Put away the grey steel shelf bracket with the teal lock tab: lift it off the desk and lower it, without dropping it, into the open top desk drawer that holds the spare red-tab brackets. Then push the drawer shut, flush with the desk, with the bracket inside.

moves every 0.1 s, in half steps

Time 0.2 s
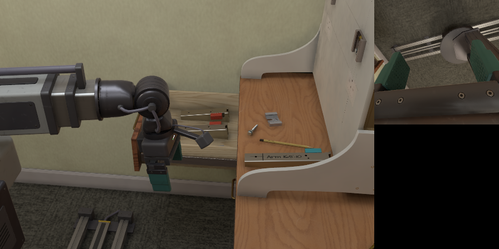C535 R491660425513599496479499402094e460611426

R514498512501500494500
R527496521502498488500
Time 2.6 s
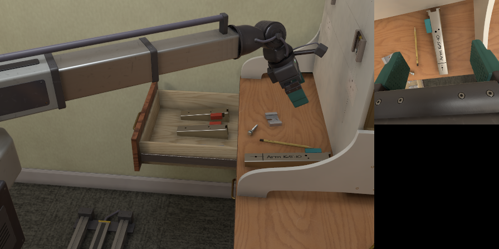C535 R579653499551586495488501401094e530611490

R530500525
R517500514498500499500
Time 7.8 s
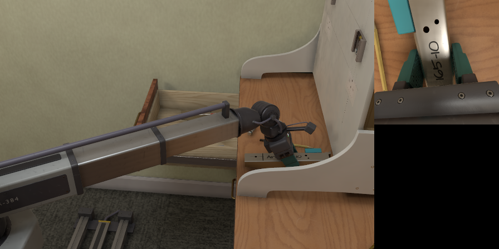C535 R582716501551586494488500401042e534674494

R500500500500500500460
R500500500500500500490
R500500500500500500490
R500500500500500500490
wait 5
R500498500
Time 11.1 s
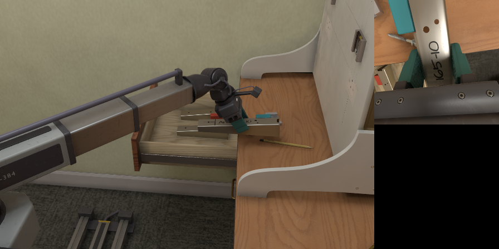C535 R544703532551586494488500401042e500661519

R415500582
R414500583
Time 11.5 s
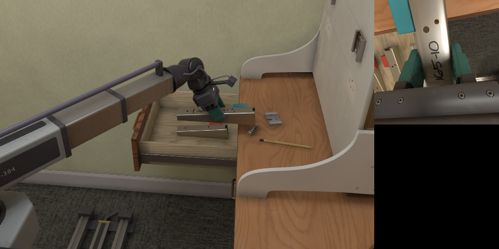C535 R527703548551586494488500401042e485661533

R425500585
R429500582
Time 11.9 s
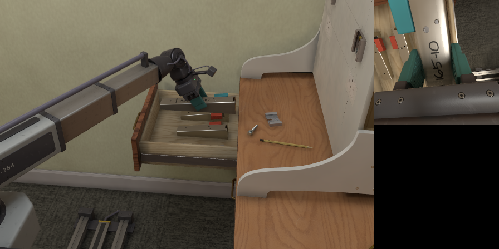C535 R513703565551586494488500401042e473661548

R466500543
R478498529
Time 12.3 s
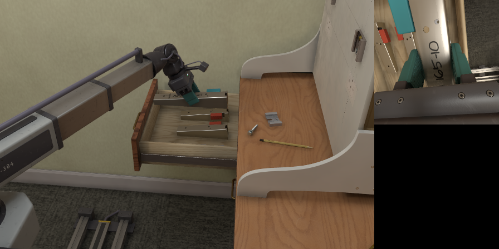C535 R508703571551586494488500401042e469661554

hold
hold
R501502498
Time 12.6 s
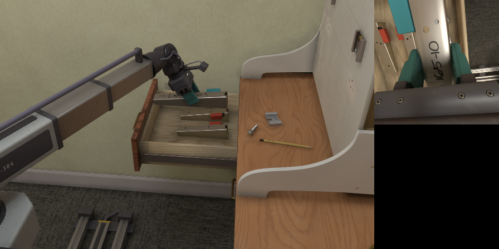C535 R508703571551586494488500401042e469661554

R500508500e500510500
R498520499e499522502
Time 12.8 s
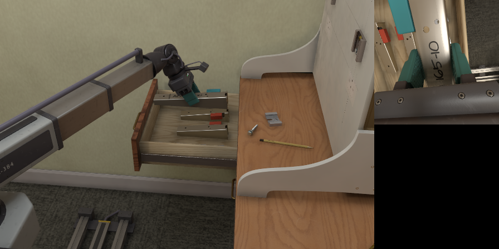C535 R509704571551586494488500401042e469662554

R498532499e499534502
R498542499e500542500
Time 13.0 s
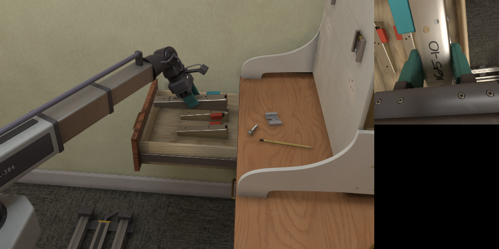C535 R508707571551586494488500401042e469665554

R500552500e504546502
R500558500e506548501
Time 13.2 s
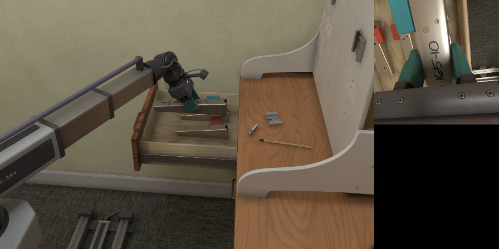C535 R508710571551586494488500401042e469669554

R500558500e504548500
R498558499e502548501
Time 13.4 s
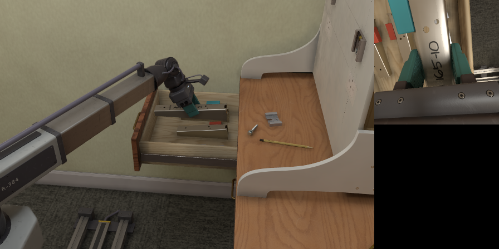C535 R509715571550586494488500401042e470674554

R498554499499500497500e499548502
R500556500e502548501
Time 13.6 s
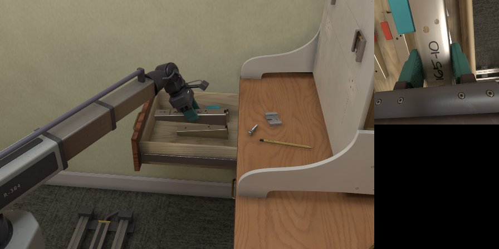C535 R508722571550587494488500401042e470679553

R499556502e502548501
R500554500e500548500
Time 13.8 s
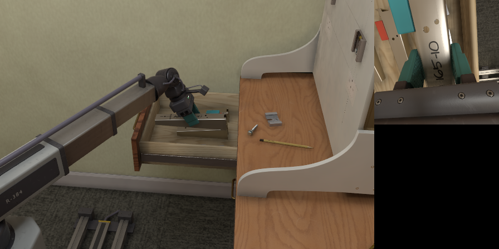C535 R509727571550587494488500401042e470684554

R498554499e498548499
R498556499e500548500
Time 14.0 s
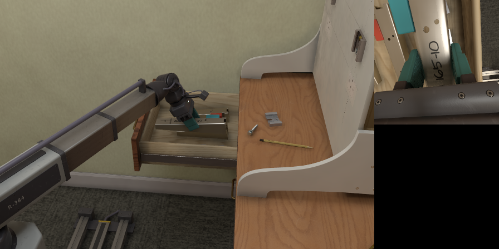C535 R509732571550587494488500401042e470689554

R497556501e500548500
R500556500e500548500
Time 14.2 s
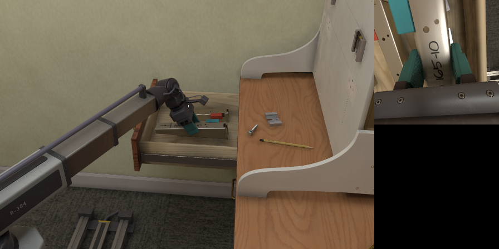C535 R508737571550587494488500401042e470694554

R500554500e500548500
R500556500e500548500
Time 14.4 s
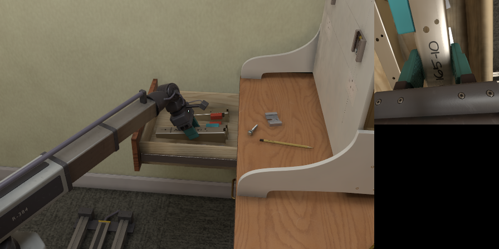C535 R508742571550587494488500401042e470699554

R498554499e500548500
R498554499e500548500
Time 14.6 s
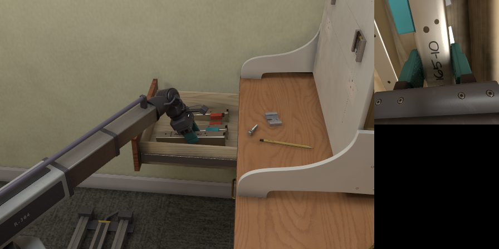C535 R508747571550587494488500401042e470704554

R500550500e497548501
R499544502e495548502
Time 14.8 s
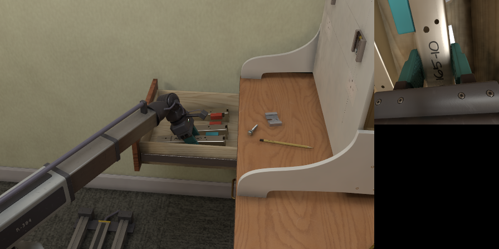C535 R508750571550586494488500401042e470709554

R500530500e495536502
R498514499e498518499
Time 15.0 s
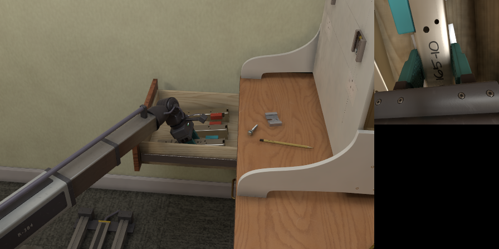C535 R508755571551586494488500401042e469713554

Re500506500
R500502500
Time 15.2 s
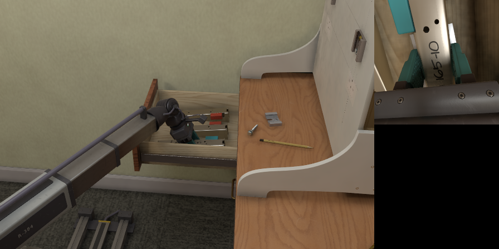C535 R508755571551586494488500401042e469714554

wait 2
R502504501500500500518
hold
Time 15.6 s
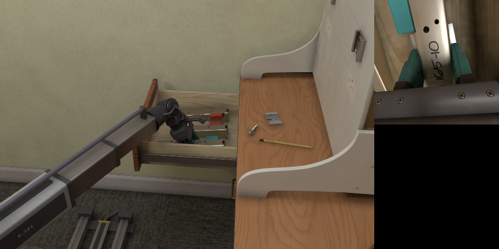C535 R508755571551586494488500401042e469714554

hold
hold
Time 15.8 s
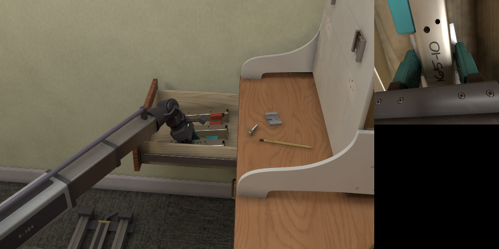C535 R508756571551586494488500401058e469714554

hold
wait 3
R500496500
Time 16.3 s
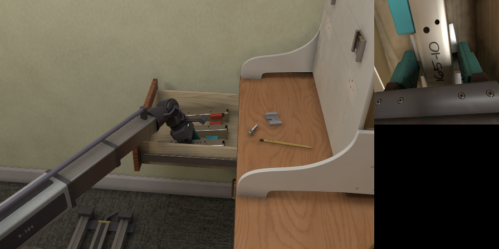C535 R508756571551586494488500401060e469714554

R500486500e500486500
R500470500e500470500
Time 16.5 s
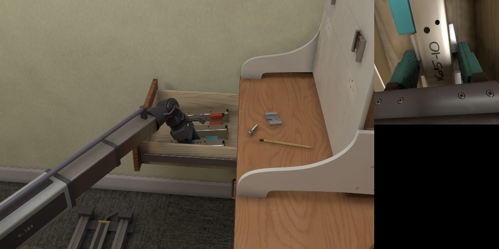C535 R508755571551586494488500401060e469713554

R500454500e498458499
R500442500e496452500
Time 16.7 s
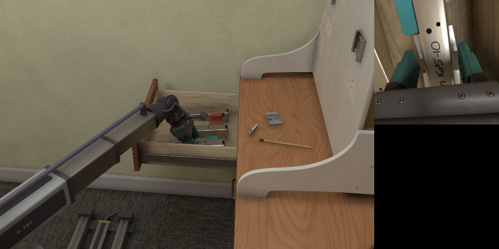C535 R508751571551586494488500401060e469709554

R500440500e496452500
R500442500e497452501
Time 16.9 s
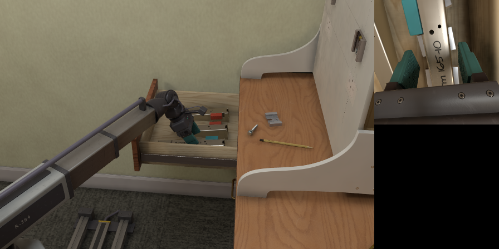C535 R508747571552585494488500401060e469704554

R500440500e497452501
R500444500e498452499
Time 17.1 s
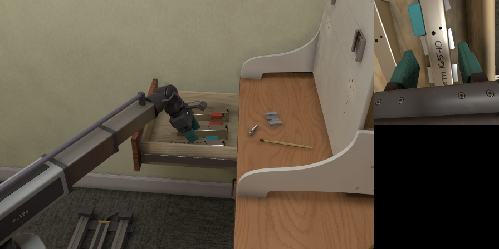C535 R508740571553585494488500401060e469699554

R500442500500500504500e500452500
R500444500e500452500
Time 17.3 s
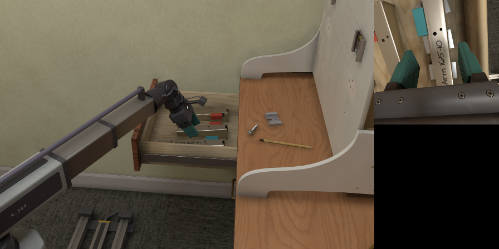C535 R508735571552585494488500401060e469694554

R500450500e503452499
R500466500e505462498
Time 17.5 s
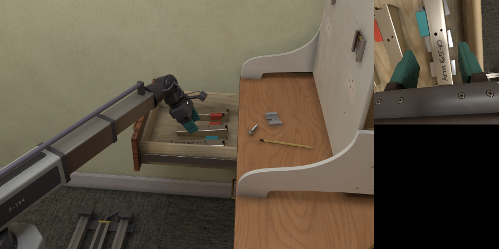C535 R508731571552585494488500401060e469689554

hold
R500498500
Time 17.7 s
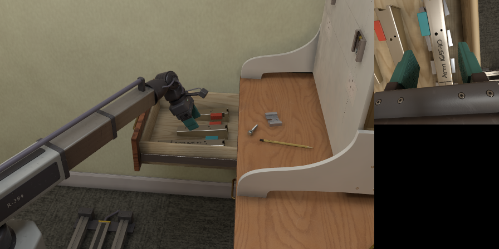C535 R508728571551586494488500401060e469686554

hold
hold
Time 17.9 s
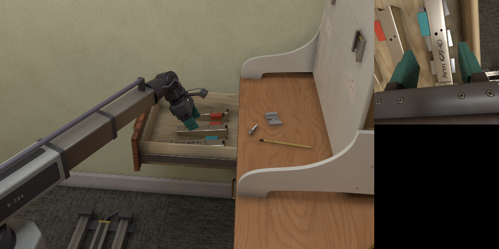C535 R508729571551586494488500401060e469687554

hold
R487498500
R472496501499500497500
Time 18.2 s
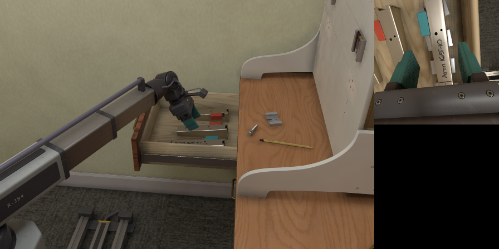C535 R508729571551586494488500401060e469687554

R451494503499500493500
R434492505499500490500
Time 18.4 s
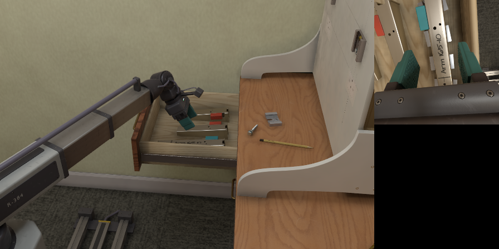C535 R504728571553585493488500401060e464687554

R413490505499500488500
R401488506499500488500
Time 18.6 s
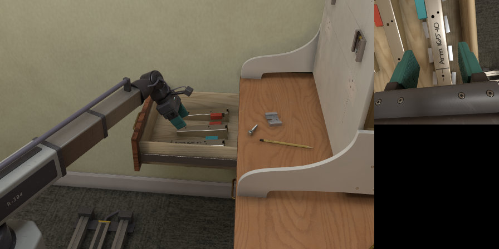C535 R495727572556582493488500401060e455687554

R392486508498500487500
R389484508498500487500
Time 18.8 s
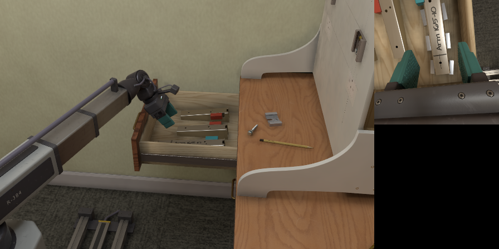C535 R487726572559581493488500401060e444687554

R389484508499500486500
R390484507499500486500
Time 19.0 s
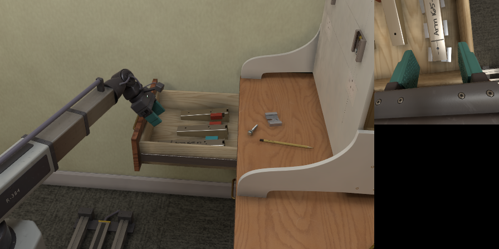C535 R473724573564577493488500401060e432686554

R390486507499500486500
R397486506498500487500
